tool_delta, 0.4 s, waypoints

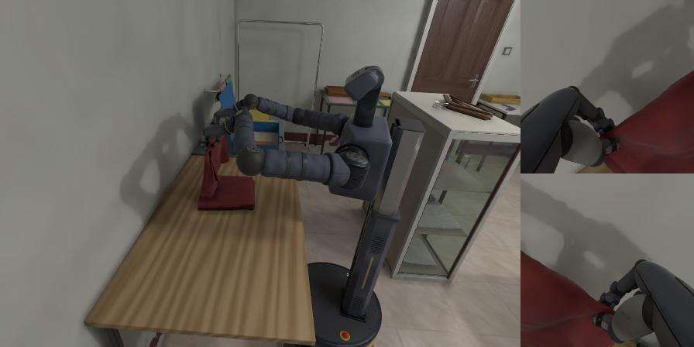R -194 514 1313, -34 94 -8, -94 -34 1, 3, tips 18 32 124, 21 50 126, 7 50 125, -13 47 122, -28 49 109. L -208 516 1129, -32 94 11, 93 33 -16, 2, tips 16 -34 125, 21 -52 126, 6 -52 126, -13 -48 122, -27 -49 109. Base. Camera 1607, 2 50 87, 100 -4 0

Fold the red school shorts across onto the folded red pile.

R507541516499500500497t503541479i497475487m498490494r500500500l500501500 L485468511501500500498t505458478i497526487m499513493r500501499l500500500 B500500501
